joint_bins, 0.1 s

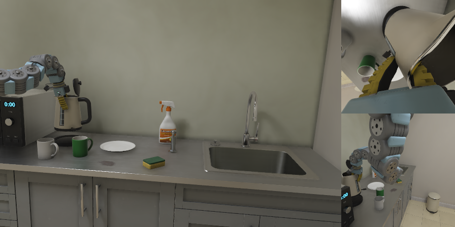R joints -48 7 30 29 60 -37 79, 532 311 1165, 22 14 -97, 14 97 18, 1. Torso joints 565. Base. Camera 711 -1386 1462, 25 95 -19, 97 -25 4

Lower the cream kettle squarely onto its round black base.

123 127 129 126 126 130 127 0 128 128 128 128
